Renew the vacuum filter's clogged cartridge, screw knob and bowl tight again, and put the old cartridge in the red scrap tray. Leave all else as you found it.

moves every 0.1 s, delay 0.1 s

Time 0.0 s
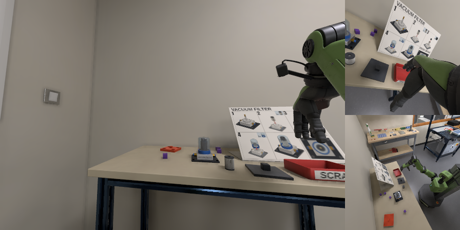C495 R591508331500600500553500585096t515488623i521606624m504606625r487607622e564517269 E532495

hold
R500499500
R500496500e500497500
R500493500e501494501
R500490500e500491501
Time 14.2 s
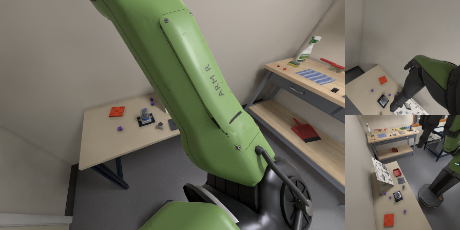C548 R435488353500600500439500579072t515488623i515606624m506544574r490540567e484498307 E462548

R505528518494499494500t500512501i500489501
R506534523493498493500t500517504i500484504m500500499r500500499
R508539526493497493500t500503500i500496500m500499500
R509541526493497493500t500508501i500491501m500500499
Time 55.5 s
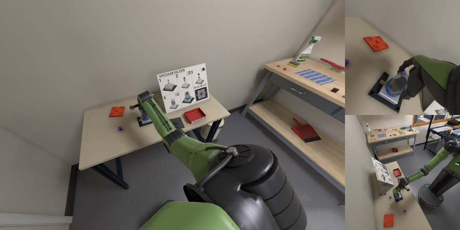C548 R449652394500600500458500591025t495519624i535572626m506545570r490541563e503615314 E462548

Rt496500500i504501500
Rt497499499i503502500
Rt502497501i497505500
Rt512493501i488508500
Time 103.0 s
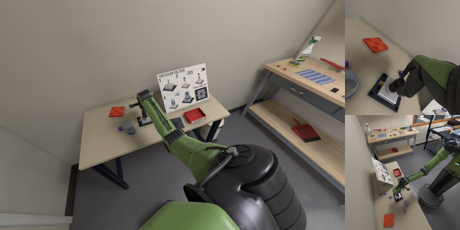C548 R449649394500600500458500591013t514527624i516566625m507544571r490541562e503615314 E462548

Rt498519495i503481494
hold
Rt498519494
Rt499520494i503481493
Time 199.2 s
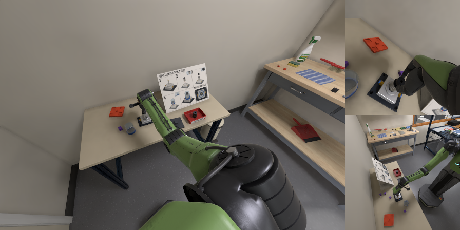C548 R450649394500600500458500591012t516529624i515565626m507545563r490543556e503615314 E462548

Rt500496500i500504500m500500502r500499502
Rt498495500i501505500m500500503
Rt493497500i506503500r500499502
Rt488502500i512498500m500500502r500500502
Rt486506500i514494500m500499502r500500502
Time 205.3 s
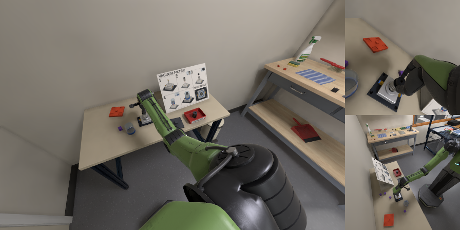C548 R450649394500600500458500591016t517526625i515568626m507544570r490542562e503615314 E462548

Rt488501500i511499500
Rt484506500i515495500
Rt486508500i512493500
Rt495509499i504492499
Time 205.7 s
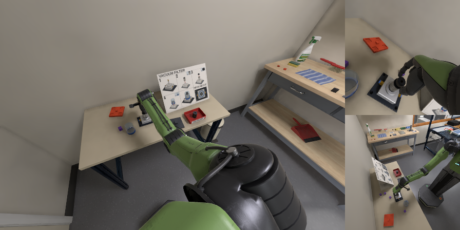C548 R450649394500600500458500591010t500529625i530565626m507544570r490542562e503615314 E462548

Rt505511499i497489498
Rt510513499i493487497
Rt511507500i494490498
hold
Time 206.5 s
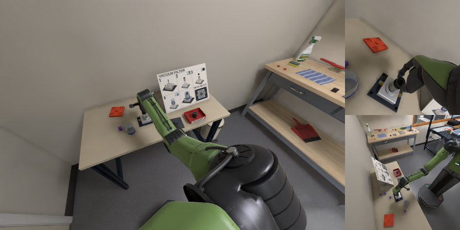C548 R450649394500600500458500591007t506532625i524562626m507544570r490542562e503615314 E462548

Rt512511496i494489496
Rt511512496i495488496
Rt510514496
Rt505500500i498501500
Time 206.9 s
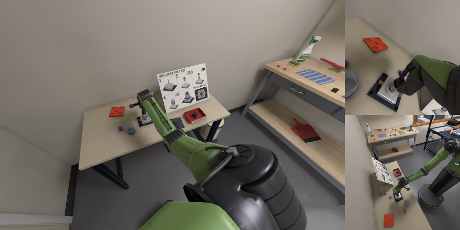C548 R450649394500600500458500591011t515529625i515565625m507544570r490542562e503615314 E462548

Rt502498499i499503500
Rt501496499i499505500
Rt498497500i502503500
Rt491499500i508501500
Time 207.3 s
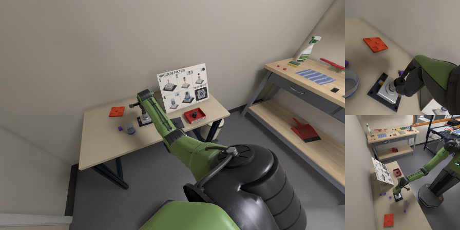C548 R450649394500600500458500591017t516525624i515569626m507544570r490542562e503615314 E462548

Rt485504500i514496500
Rt484508500i514493500
Rt491509500i508492500
Rt501510500i500490499
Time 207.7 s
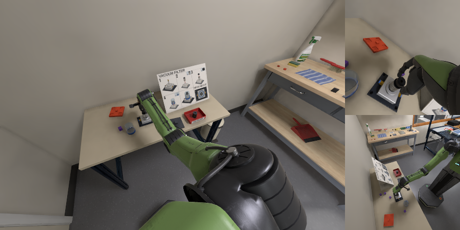C548 R450649394500600500458500591008t499531625i531563626m507544570r490542562e503615314 E462548

Rt509512499i494488497
Rt510512498i493487496
Rt511507499i494490497
Rt511507499i494491497
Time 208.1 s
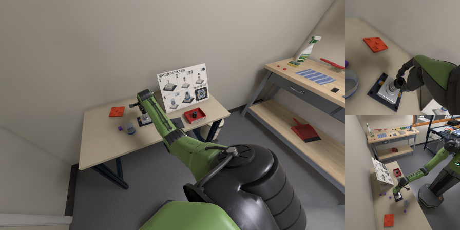C548 R450649394500600500458500591002t502535625i529560626m507544570r490542562e503615314 E462548

Rt512507498i494491496
Rt512508498i493491496
Rt513510497i493490496
Rt513511497i493489496
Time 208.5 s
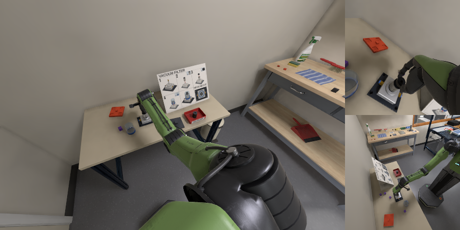C548 R450649394500600500458500591009t507531625i523564626m507544570r490542562e503615314 E462548

Rt512512496i494488496
Rt511514496
hold
Rt503499500i499502500
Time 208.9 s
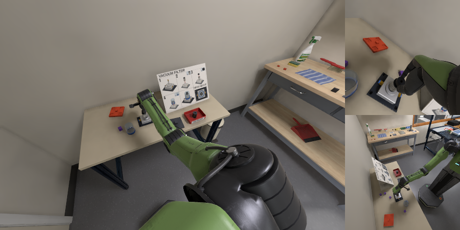C548 R450649394500600500458500591011t515529625i515565626m507544569r490542562e503615314 E462548

Rt502496500i499505500
Rt500496500i500504500
Rt495498499i506502499
Rt487502500i512498500
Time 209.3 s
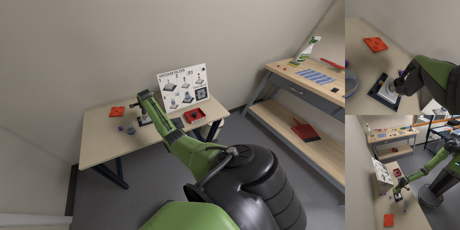C548 R450649394500600500458500591017t515525625i516569626m507544570r490542562e503615314 E462548

Rt484506500i515494500
Rt489508500i511492500
Rt497510499i503491499
Rt506512499i496489498
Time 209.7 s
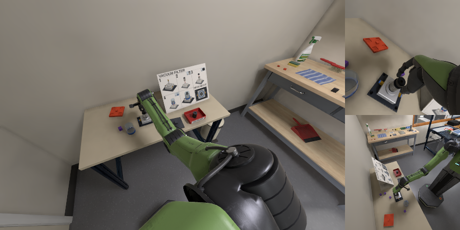C548 R450649394500600500458500591005t500533625i531561626m507544570r490542562e503615314 E462548

Rt510513499i493487497
Rt511508499i494490497
Rt511507499i494491497
Rt511507498i493491496
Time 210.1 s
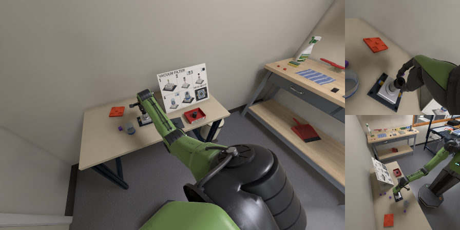C548 R450649394500600500458500591004t503534625i528560626m507544570r490542562e503615314 E462548

Rt511508498
Rt511510497i493490496
Rt512511497i494490496
Rt511512496i494489496
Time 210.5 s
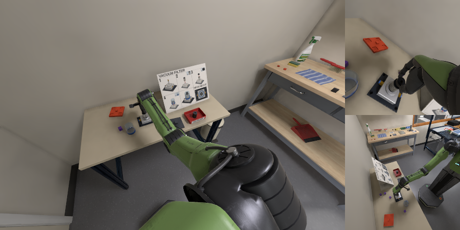C548 R450649394500600500458500591009t509530625i521564626m507544570r490542562e503615314 E462548

Rt510513496i496488496
hold
Rt504499500i498501500
Rt502496500i498504500
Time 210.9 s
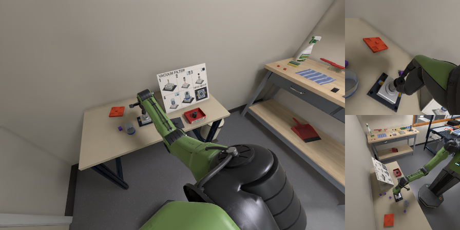C548 R450649394500600500458500591011t516529625i516565626m507544570r490542562e503615314 E462548

Rt502496500i499504500
Rt497497499i503503499
Rt489500500i510500500
Rt484505500i514496500
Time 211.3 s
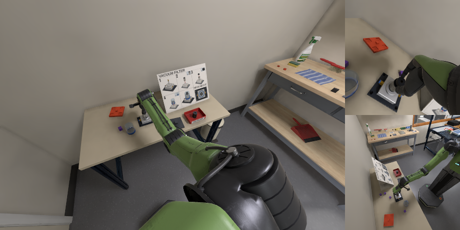C548 R450649394500600500458500591017t513525625i519569625m507544570r490542562e503615314 E462548

Rt485508500i513493500
Rt493509499i506492499
Rt503511499i498490498
Rt509512498i493487497
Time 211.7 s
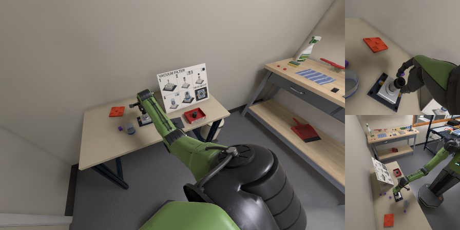C548 R450649394500600500458500591003t500535624i530560625m507544570r490542562e503615314 E462548

Rt511508500i494490498
hold
Rt511507499i495491497
Rt511508498i494491496
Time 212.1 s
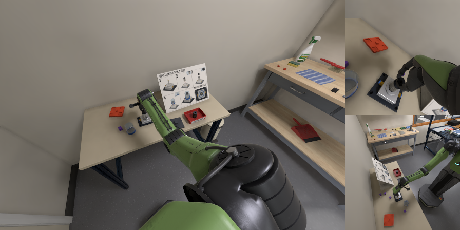C548 R450649394500600500458500591003t503534625i528560626m507544570r490542562e503615314 E462548

Rt512508497i493491496
Rt512509497i493490496
Rt513511496i494490496
Rt512512496i495489496
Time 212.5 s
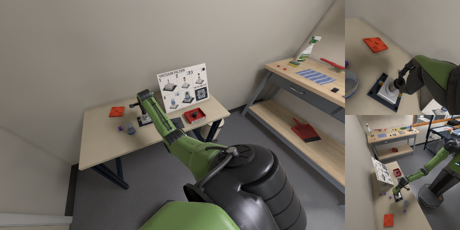C548 R450649394500600500458500591010t509530625i520564626m507544570r490542562e503615314 E462548

hold
Rt505500500i497500500
Rt503498500i498503500
Rt502496500i498505500
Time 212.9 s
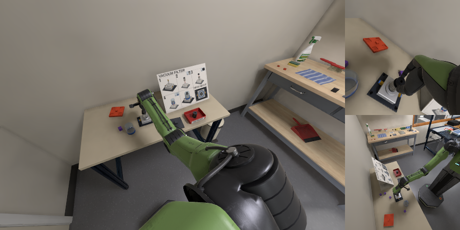C548 R450649394500600500458500591013t516527625i515566626m507544570r490542562e503615314 E462548

Rt499497500i500503500
Rt493499500i507501500
Rt486503500i513497500
Rt484507500i515493500
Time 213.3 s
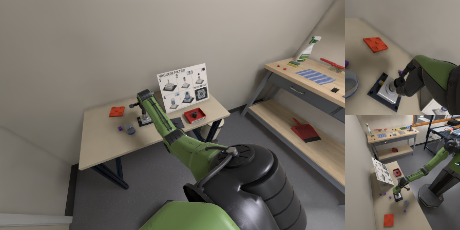C548 R450649394500600500458500591016t509526625i522568626m507544570r490542562e503615314 E462548

Rt490508499i510492499
Rt499510499i501491498
Rt507512499i494489498
Rt510512499i493488497
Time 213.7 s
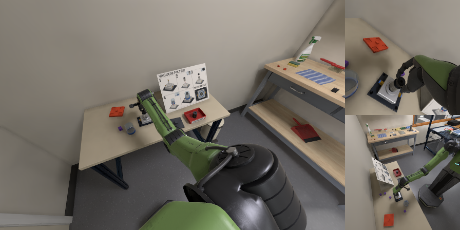C548 R450649394500600500458500591002t501535624i530560625m507544570r490542562e503615314 E462548

Rt511507499i495491497
Ri495491497
Rt511507498i494491496
Rt512508498i493491496
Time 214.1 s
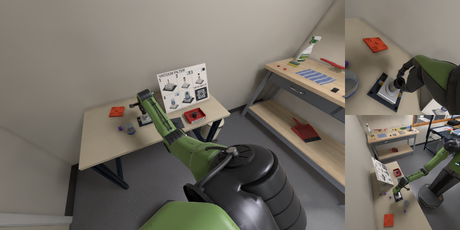C548 R450649394500600500458500591004t504533625i527561626m507544570r490542562e503615314 E462548

Rt513509497i493491496
Rt513510497i493490496
Rt512512496i494489496
Rt511513496i496488496
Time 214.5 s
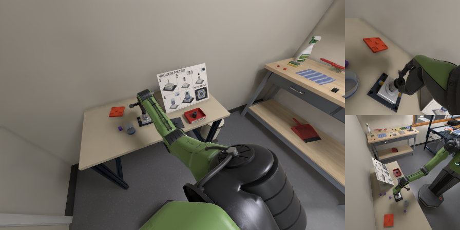C548 R450649394500600500458500591011t511529625i519565626m507544570r490542562e503615314 E462548

hold
Rt504500500i498501500
Rt503497500i499504500
Rt501497500i499504500
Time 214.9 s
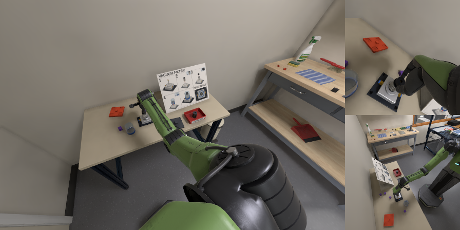C548 R450649394500600500458500591014t516527625i515567626m507544570r490542562e503615314 E462548

Rt496498500i504502500
Rt488501500i511499500
Rt484505500i515495500
Rt486508500i512493500
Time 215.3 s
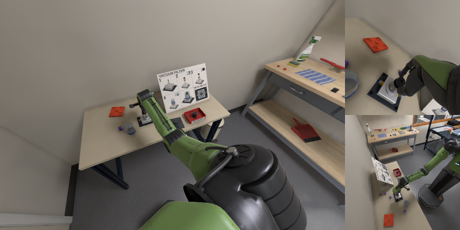C548 R450649394500600500458500591015t505526625i526567626m507544570r490542562e503615314 E462548

Rt495509499i504492499
Rt505511499i497489498
Rt510513499i493487497
Rt512508499i494490497
